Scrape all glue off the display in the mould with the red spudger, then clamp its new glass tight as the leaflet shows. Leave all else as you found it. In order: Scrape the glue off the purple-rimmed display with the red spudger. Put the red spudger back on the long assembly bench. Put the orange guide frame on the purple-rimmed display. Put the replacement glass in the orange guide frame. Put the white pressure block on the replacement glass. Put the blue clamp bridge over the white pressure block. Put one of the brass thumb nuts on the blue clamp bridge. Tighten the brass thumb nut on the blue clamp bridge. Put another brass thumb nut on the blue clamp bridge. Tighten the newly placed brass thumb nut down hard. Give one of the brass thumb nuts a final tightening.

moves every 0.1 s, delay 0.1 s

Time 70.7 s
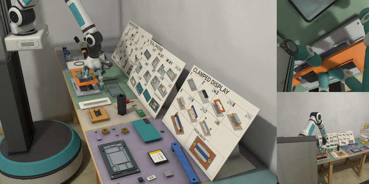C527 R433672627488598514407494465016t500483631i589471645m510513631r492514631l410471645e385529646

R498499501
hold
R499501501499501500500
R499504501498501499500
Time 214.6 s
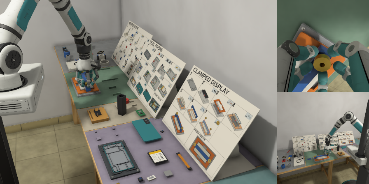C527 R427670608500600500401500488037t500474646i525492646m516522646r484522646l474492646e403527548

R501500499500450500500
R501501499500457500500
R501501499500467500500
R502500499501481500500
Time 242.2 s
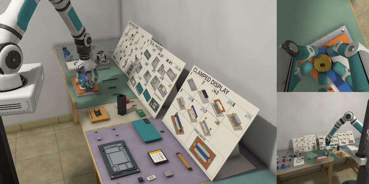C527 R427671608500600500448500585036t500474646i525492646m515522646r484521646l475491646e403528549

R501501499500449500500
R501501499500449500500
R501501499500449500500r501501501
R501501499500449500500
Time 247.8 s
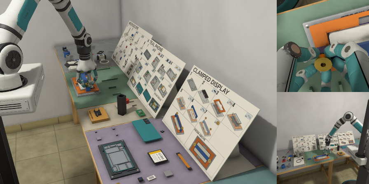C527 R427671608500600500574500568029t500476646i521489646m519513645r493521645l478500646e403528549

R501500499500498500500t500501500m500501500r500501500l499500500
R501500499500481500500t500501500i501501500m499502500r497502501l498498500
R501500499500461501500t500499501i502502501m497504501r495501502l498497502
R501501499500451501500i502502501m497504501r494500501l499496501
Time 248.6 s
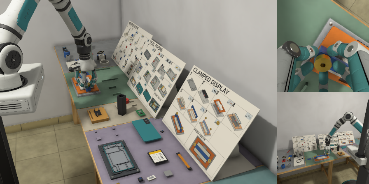C527 R427671608500600500493500600036t500474647i525491647m516520646r486522646l475493647e403528549

R501500499501452500500r499500500
R501501499500469500500
hold
hold
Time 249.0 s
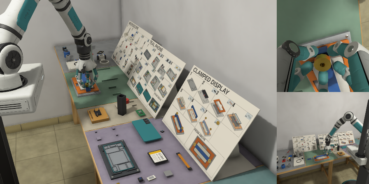C527 R427671608500600500434500575037t500474646i525491647m516521646r485522646l475492647e403528549

hold
R501500499t500503500i497501500m498498500r501498500l503501500
Rt500505500i495502500m497497500r502497500l505501500
Rm497497500
Rt500505500i495502500m497496500r502497500l505501500
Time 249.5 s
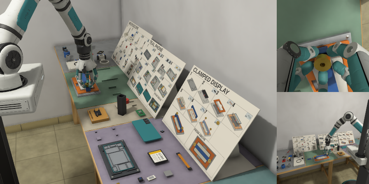C527 R427671608500600500433500574033t500476647i523492647m515520646r485520646l477493647e403528549

Rt500505500i495502500m497496500r502497500l505502500
Rt500500499i495502500m497496500r502497500l501500500
Rt500501499i499501499m500499499r500499500l502501499
Rt500511494i486505492m491488492r508489493l516505491
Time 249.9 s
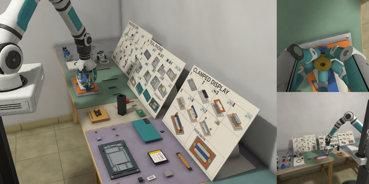C527 R427671608500600500433500574027t500479647i518494648m512517647r487518647l480493648e403528549

Rt500522488i473509480m483477481r516477482l530509480
Rt500529480i463512469m478469470r522469471l538512468
R501500499500504500500t500528481i465511470m479469471r521470472l537512469
R501500500500513500500i465511471m480469472l537512470
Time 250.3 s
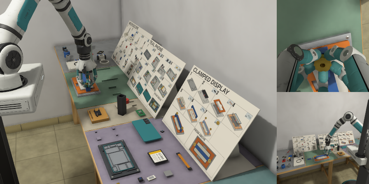C527 R427671608500600500434500575022t500482646i516495646m510516645r489517645l482494646e403528549

R501500500500520500500t500527482
R501499499500522501500r518469473l537510470
R501499499500522501500i467515471m477472472l538507470
R501499499500522500500i468517471m475473472r514467473l539504470
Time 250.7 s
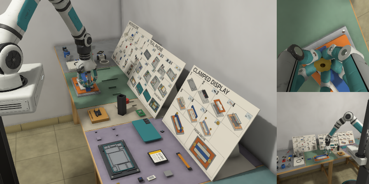C527 R427671608500600500459500591021t500482645i515490645m514513645r493519645l481498646e403528549

R501499499501518500500t500526483i468519472m473475473r511466474l539501471
R501499499501510500500i469521472r509464474l539499471
Ri469522472m472477473r508464474l539498471
Ri470523471m471477472l540497470
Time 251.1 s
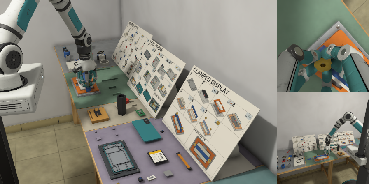C527 R427672608500600500479500598021t500482645i514489645m515512645r495519644l481499646e403528549

Rt500526482i470524471m471477473r508463473l540496470
hold
R501499499i470524471m471477473r507463473l540496470
R501498499
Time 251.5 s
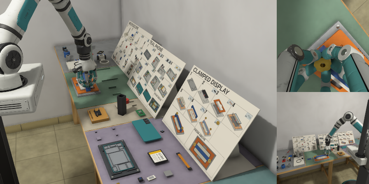C527 R427671608500600500478500598021t500482645i515490645m514513645r494519645l481497646e403528549

Rt501526482i470525471m472477473r508462473
hold
hold
R502498499500511501500
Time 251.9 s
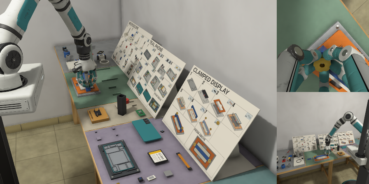C527 R427671608500600500478500598021t500482645i515493645m511514645r490518645l481495646e403528549

R502498499500521501500i471523471r510463471l541499469
R502498499500516500500
Rt501526482i471526471m473477473r508461470l542497468
hold
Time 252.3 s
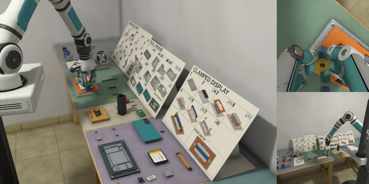C527 R427671608500600500495500600021t500482645i515491645m513513645r492519645l481496646e403528549

Rt501526482i472528471m472478474r506460471l542496468
Rt501520488i475522478m479480481r506467478l535500476
Rt500507496i491506495m491494495r504489495l513500494
Rt500499500i500499500m499500500r500500501l500500501
Rm500501500r499500500l499500500
Ri500501499r499500499l500499499
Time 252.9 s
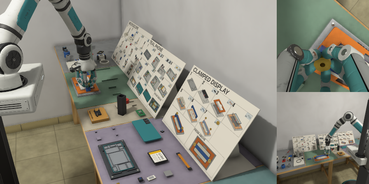C527 R427671608500600500496500600024t500481646i516490646m514514646r493520646l480496647e403528549

Rt500500499i500501499m499500499r499500499l500499499
Rt500498499i502501499m500502499r498501499l498498499
Rt500492500i509500500m503506500r493504500l494496500
Ri511501500m503508500r491504500l494496500
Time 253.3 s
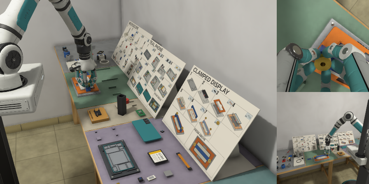C527 R427671608500600500497500600027t500479645i517489646m515515646r492522646l478495646e403528549

Ri509501501m502506501r493502501
R501500499t500498501i504501501r497500501l498499500
R501494499r499499501l500499500
R501486499
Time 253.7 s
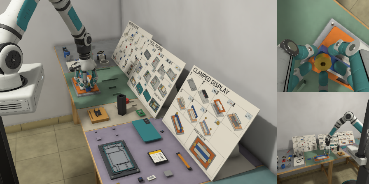C527 R427671608500600500497500600041t500472646i527491646m517522646r483524646l473492646e403528548

R500479501r500499500
R498478507500499500500
R493486521500497500500
R488495535500494501500
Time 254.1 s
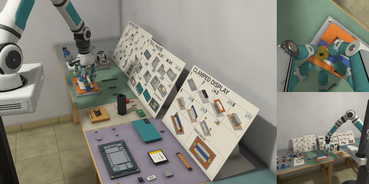C527 R426662610500600500497500600041t500472647i527491647m517523646r483524647l473491646e401524545

R485500545500493501500
R483500548500493500500
R482500548500494500500
R482500548501494500500
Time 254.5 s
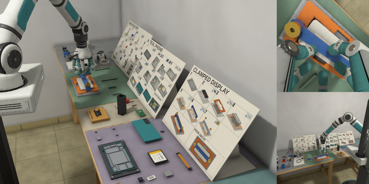C527 R419661629500600499487500599041t500472647i527491647m517523646r483524647l473491646e397530554

R483501547501495500500
R485501544501496500500
R489506532501496501500
R494512518
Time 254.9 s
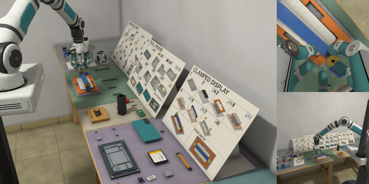C527 R411661650500600499480501598041t500472647i527491647m517523646r483524647l473491646e394542564

R498516507
R500518501
R501516499
R502512499
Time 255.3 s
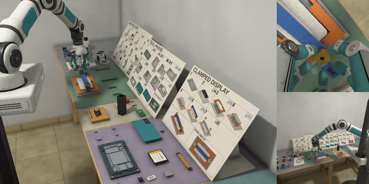C527 R409667655499600500478500597041t500472647i527491647m517523646r483524647l473491646e393550568

R502507498
hold
hold
R501500499
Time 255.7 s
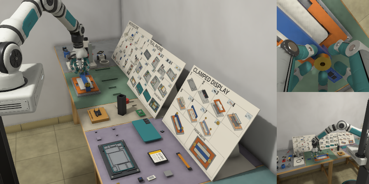C527 R409671655499600500478500597041t500472647i527491647m517523646r483524647l473491646e394551569

hold
hold
R501501499
hold
R500501499
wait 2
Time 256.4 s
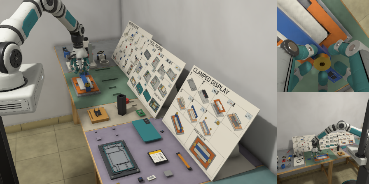C527 R409671655499600500478500597041t500472647i527491647m517523646r483524647l473491646e394552569

hold
Rt500504500i497502500m498498500r502497500l503501500
Rt500505500i495502500m497497500r503496500l504502500
Rt500505500i495502500m497496500r503496500l504502500
Rt500505500i495502500m497496500r503496500l504502500
Rt500505500i495502500m497496500r503496500l505501500
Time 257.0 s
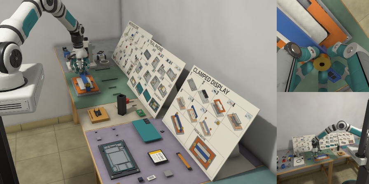C527 R409671655499600500478500597032t500477647i523493647m515520647r486520647l477493646e393552569

Rt500505500i495502500m497496500r503496500l505501500
Rt500500499i494502500m497496500r503496500l505501500
Ri499500500m497496500r500499500l500500499
R501501499t500507497i492502496m496494497r505493496l508502496
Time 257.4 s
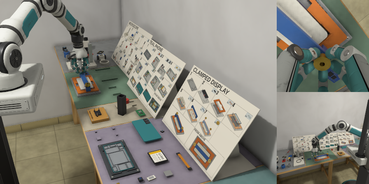C527 R409671655499600500478500597026t500478647i519494648m512516647r488518648l479493647e393551569

Rt500519491i477507485m487483487r514481486l523507486
Rt500528483i466511473m480473474r521471474l535511474
Rt500530480i463512469m478470470r523468469l538512470
R502500499500505500500r521468470
R502499499500515500500i465512471m480470471
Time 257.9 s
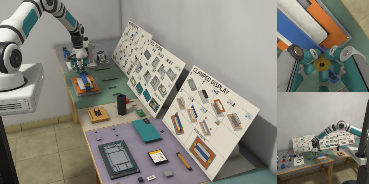C527 R409671655499600500478500597021t500481646i516494646m510515646r490517646l481494646e393552569

R501499499500522500500i465513471
R501499499500524500500t500528481m478471471r518466471l538508471
R501499499500524500500i466517470m476473471r515465471l538505471
R501499499501524500500i467519470m474474471r513464472l538501472
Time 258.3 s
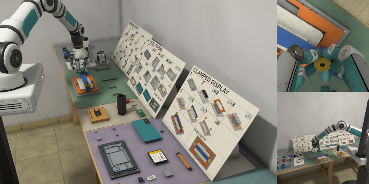C527 R409671655500600500506500600021t500482646i515490646m514512646r495519645l481499646e393552570

R501499499501524500500i468522470m472476471r510463472l538498472
R501499499500524500500i469524470r507462472l539495472
R500499499500519500500i469527470m468479471r505460472l539491472
Rt501528481i470529470r504459472l538488473
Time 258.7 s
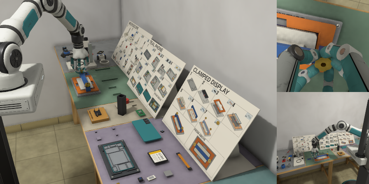C527 R410671655500600499541501591022t500482646i514486645m518508645r499520645l483503644e394552570

Rt501528481i471531469m464482471r504460472l537484473
R499499500501502500500t501528481i471533469m463483471r504459471l538482472
Rt501528481i471534469m462483471r503459471l538480472
Rt501515491i479519484m479486485r505476486l524491486
Rt500501500i499500500m500499500r501500500l501500500
Rt500499500i500499500m501500500l500500499
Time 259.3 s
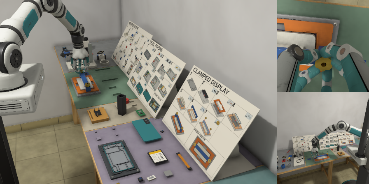C527 R410671655500600499546501589022t500481646i514486646m518507645r497519645l483504644e394552570

Rm500501500r500501500l500499500
Rt500500499i501501499m500501499r500500499l501498499
Rm500502500r500500499l501498499
Rt500497499i506500500m502505500r497503499l498496499
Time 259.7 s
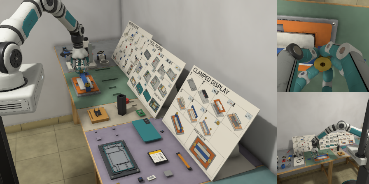C527 R409671655500600500548500588027t500478647i515484646m520508645r496521646l479505645e393552569

Rt500492499i512501500m501511501r491506500l493490500
Rt500490499i512504501m500512501r488504501l490488501
Rt500494500i508505501m498511501l491488501
Rt500499501m498507501r494500501l497494501
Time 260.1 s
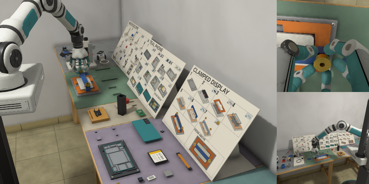C527 R409671655500600500548500588038t500471646i524486646m520517645r489525645l474496645e393552569

Rt500501501r497499501l501498501
R501496499i501501500
R501489499
R501479498501500500500
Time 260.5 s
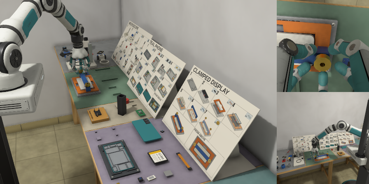C527 R409670655500600500548500588043t500470647i528490646m518524646r483525647l471491646e393551569

R501470496502500500500
R500468491506500499500
R498472484512500498500
R497475479517500497500
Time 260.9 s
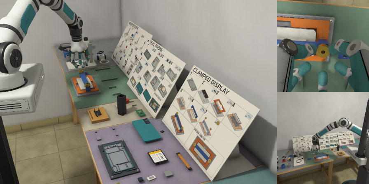C527 R409659654501600505548495588043t500470647i528490646m518524646r482524647l471491646e392541564

R497476476519500496500
R496476475520500496500
R496477476519500496500
R497480478517501496500
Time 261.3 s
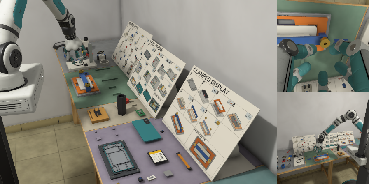C527 R407647645506594533547468582043t500470647i528491646m518524646r482524647l471491646e389521546

R498485483513500497500
R500491489508500499500
R503497495503500500500
hold
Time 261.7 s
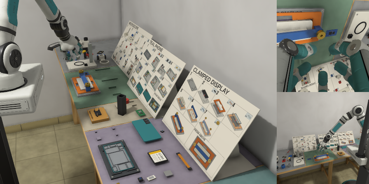C527 R405640638511585551546450573043t500470647i528490646m518524646r482524647l471491646e386513534

hold
hold
hold
hold
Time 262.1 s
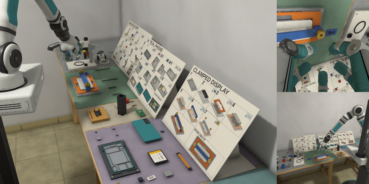C527 R406640638511585551546450573043t500470647i528490646m518524646r482524647l471491646e386513534

R504500499
hold
hold
hold
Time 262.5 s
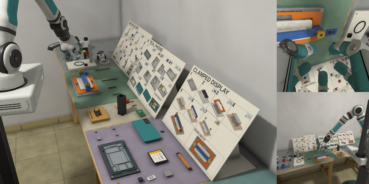C527 R406640638511585551545450573043t500470647i528490646m518524646r482524647l471491646e386513534

hold
hold
hold
hold
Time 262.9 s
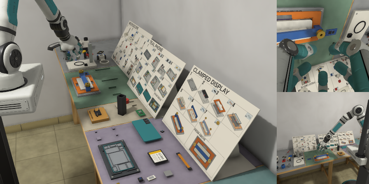C527 R406640638511585551545450573043t500470647i528490646m518524646r482524647l471491646e386513534

done
